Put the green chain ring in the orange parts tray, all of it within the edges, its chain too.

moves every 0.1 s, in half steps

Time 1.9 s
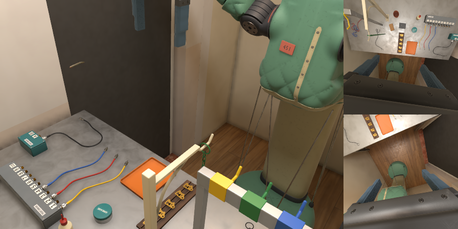C534 R524552496500600500433500574110e491520615 L493552390500600500433500574110e620515394

R504498500 L504498500500500500483
L508502494498500496500
L511510486492498492471
L521524469485496487500
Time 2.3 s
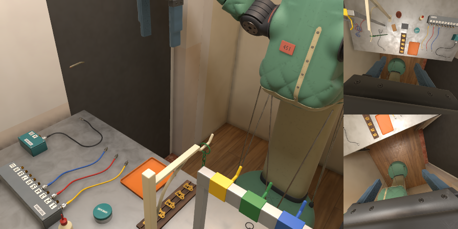C534 R524552496500600500433500574110e491520615 L494554388504600496433505574076e619515394

L528540451481494483484
L537556434479494479500
L543564426479494479483e478522497
L545570424479494479500e480522495
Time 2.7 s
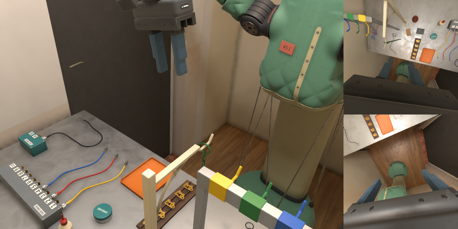C534 R524552496500600500433500574110e491520615 L501566374519597483432525568043e618517394

L545570430479494479500e478526493
L546572438479494479500e476528493
L542564448479494479500
R504496502 L535550463481494481500
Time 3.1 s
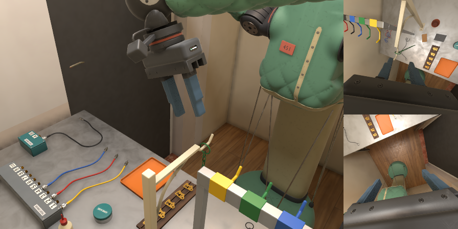C534 R524552496500600500433500574110e491520615 L509581362534589470434545560042e618519392

L525532477483496485500
L518518487488496490500
hold
L506498498
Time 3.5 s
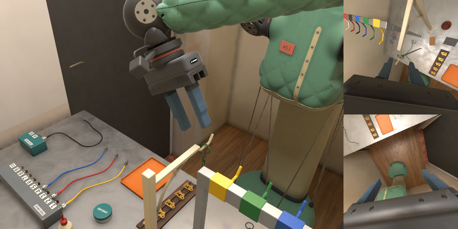C534 R524552496500600500433500574110e491520615 L511584360540585465436553555042e616520393

hold
hold
L504498500
hold
L506496502
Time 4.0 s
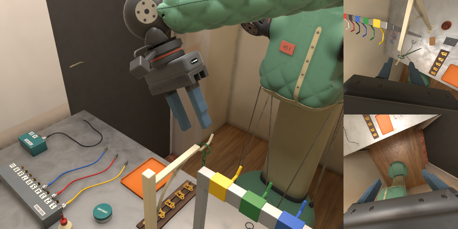C534 R524552496500600500433500574110e491520615 L511584360540585465436553555042e616520392

L508496502
hold
hold
hold
L506504498
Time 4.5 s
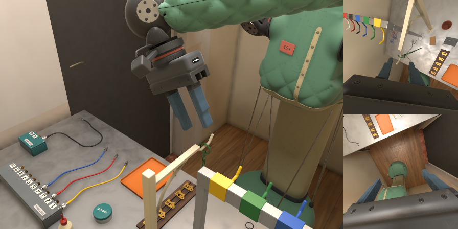C534 R524552496500600500433500574110e491520615 L512584360540585465436553555042e617520392

L508510494500500500496
L514522489
L518530487
L519536485500502500496
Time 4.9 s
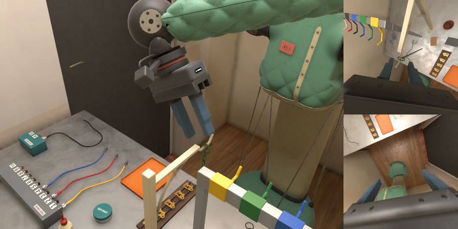C534 R524552496500600500433500574110e491520615 L514589358540585465436553555038e618522390

L519534485
L516524489500500500497e488520494
L512514494
L506504500
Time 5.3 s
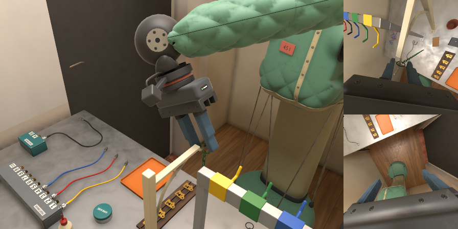C534 R524552496500600500433500574110e491520615 L516595355540585465436553556032e619523388

L506500500
hold
L504498498500500500497
L504498498
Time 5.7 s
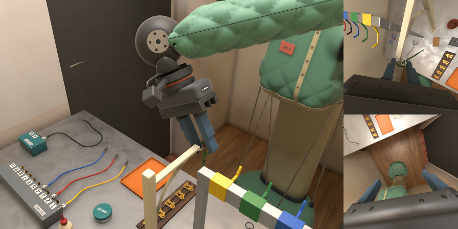C534 R524552496500600500433500574110e491520615 L516595355540585465436553556029e620523388

L504498500500500500497
hold
L504496502500500502497
hold
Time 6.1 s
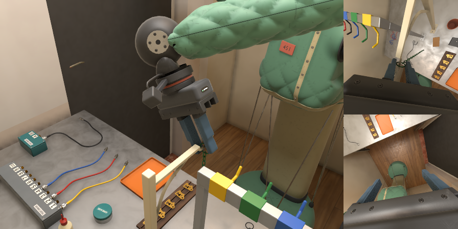C534 R524552496500600500433500574110e491520615 L516595355540585465436553556025e620523388

L504496500500500500497
hold
hold
L504498500500500500497
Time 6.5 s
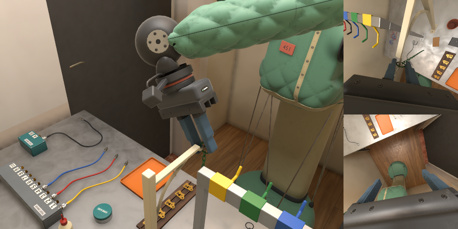C534 R524552496500600500433500574110e491520615 L516595355540585465436553556025e620523388

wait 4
L504496500
hold
L504496500
hold
hold
L508494502
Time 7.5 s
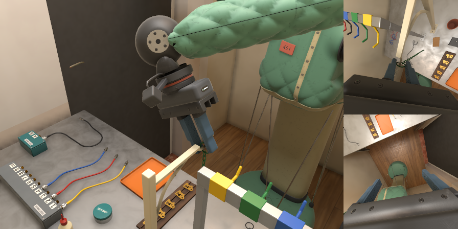C534 R524552496500600500433500574110e491520615 L516595355540585465436553556025e620523388

L510492504
L512488508
L512486512
L514484511
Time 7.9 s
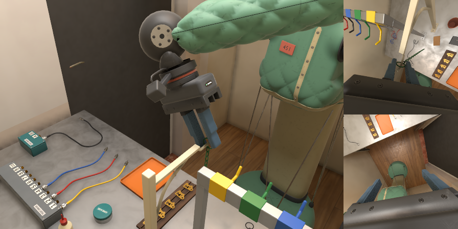C534 R524552496500600500433500574110e491520615 L518593357540585465436553556025e622522388

L514486511
L512484510
L512484510
L514482511
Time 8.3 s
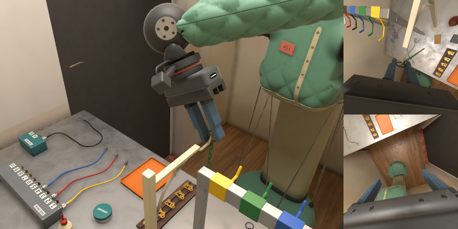C534 R524552496500600500433500574110e491520615 L520590359540585465436553556025e624520388

L517482515
L515484521502500502500
L511488528
L503492536504500504500e486500507
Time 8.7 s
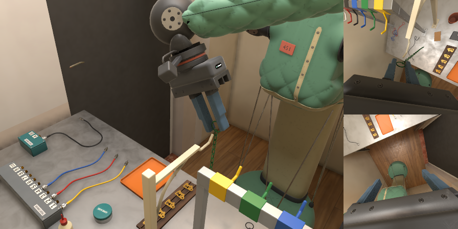C534 R524552496500600500433500574110e491520615 L522588364539585465436552556025e627518388

L494496540506500506500
L482498547506500508500
L474502553508500510500
L466504563510500512500
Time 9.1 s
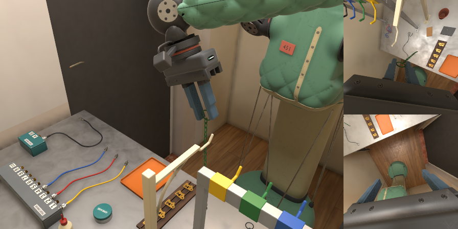C534 R524552496500600500433500574110e491520615 L517588374534589470433545559025e625517389

L461506572513500514500e462516509
L453510584513500516500e456516512
L450514592515500517500e454520512
L446520598517500517500e452526510
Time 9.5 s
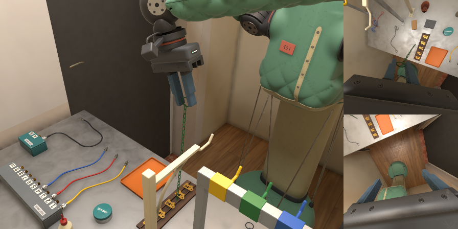C534 R524552496500600500433500574110e491520615 L507591392524595479429532563025e620518391

L446522598517500517500
L446526596515500517500
L446532596515500519500e450534508
L451530588515500517500e452532510
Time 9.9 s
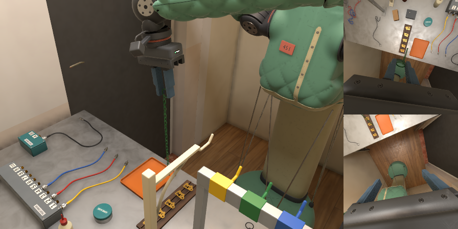C534 R524552496500600500433500574110e491520615 L495598412512599489426517565025e613522393

L457530582515500515500e454532510
L463528572513500514500
L468524559510500512500
L474522551508500510500
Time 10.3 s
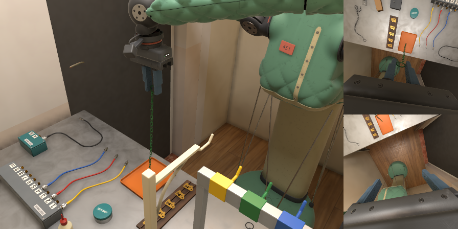C534 R524552496500600500433500574110e491520615 L487604426504600497425505566025e607526395

L480518539506500508500
L487510527504500508500
L493506516
L498500508502500502500
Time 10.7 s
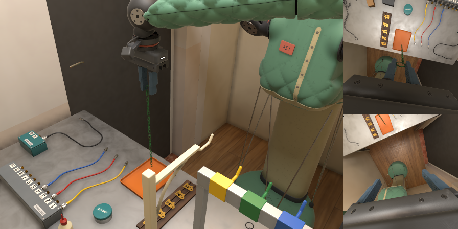C534 R524552496500600500433500574110e491519615 L484606431500600499425501566025e604529395

L502498504
hold
hold
hold
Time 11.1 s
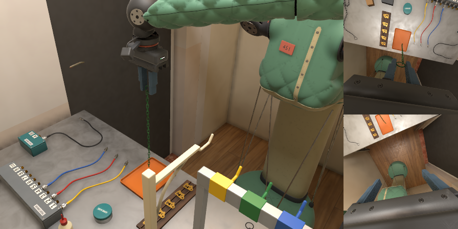C534 R524552496500600500433500574110e491520615 L484607432500600500425500566025e604529395

hold
hold
hold
hold
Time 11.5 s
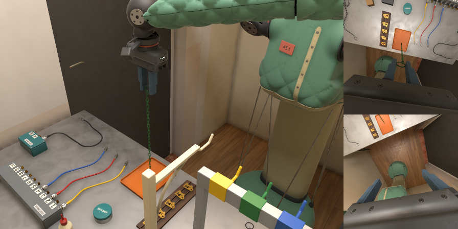C534 R524552496500600500433500574110e491520615 L484607432500600500425500566025e604529395

hold
hold
hold
hold
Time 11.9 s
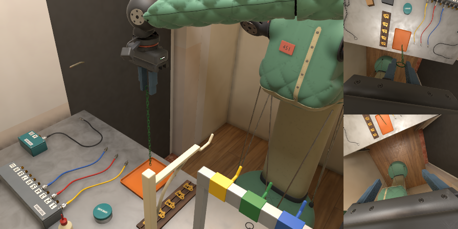C534 R524552496500600500433500574110e491520615 L484607432500600500425500566025e604529395

hold
hold
hold
hold
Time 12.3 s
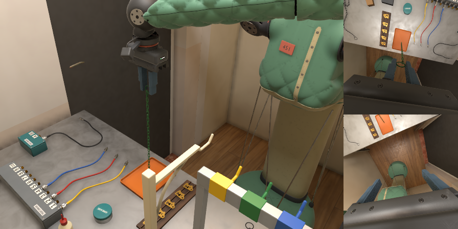C534 R524552496500600500433500574110e491520615 L484607432500600500425500566025e604529395

L504506500
L504518500e482516503
L502540498e478526501
L502558498e474536497
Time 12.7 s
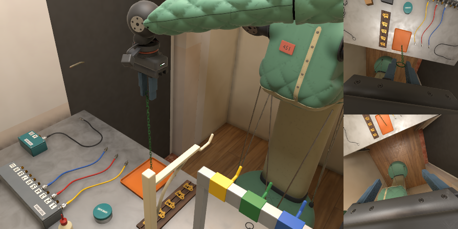C534 R524552496500600500433500574110e491519615 L483613431500600500425500566025e603530395

L502574500e472546493
L502578500e472548493
L502582498e470552493
L502582498e470552495
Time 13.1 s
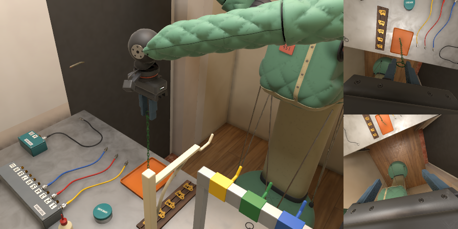C534 R524552496500600500433500574110e491519615 L483630431501600500425500566025e600537393

L502580500e470552497
L504582500e470556497
L502580500e470556497
L502580498e470558497
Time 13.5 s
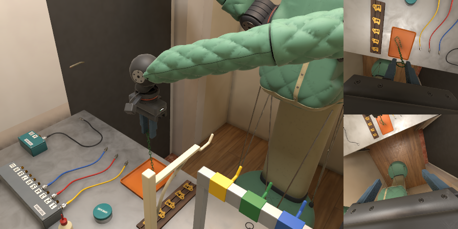C534 R524552496500600500433500574110e491520615 L483647431501600500425500566025e596545392

L502584496e470558499
L500580496e470558501
L498578494e470558503
L496580490
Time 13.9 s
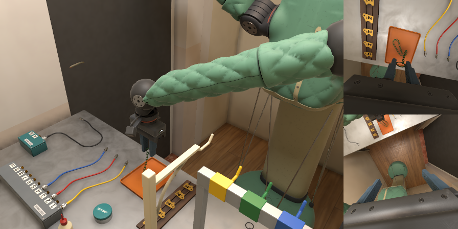C534 R524552496500600500433500574110e491519615 L482665430501600500425501566025e591555391

L489572482
L485568477
L483552475
L481542477
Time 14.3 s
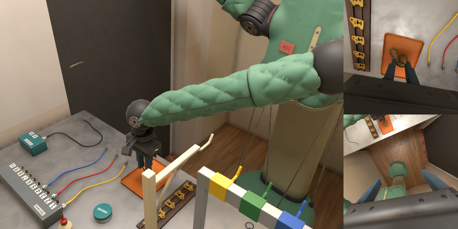C534 R524552496500600500433500574110e491519615 L478678425501600500425501566025e588565391

L481536477
L483534479e474546513
L491528484
L496520492
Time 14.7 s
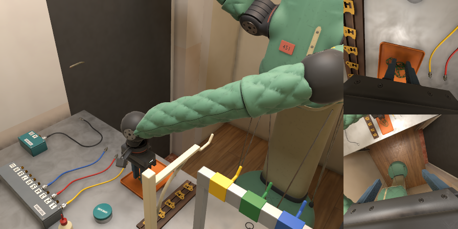C534 R524552496500600500433500574110e491519615 L475686421501600500425500566025e585572392

L500512496
hold
L504496500
hold
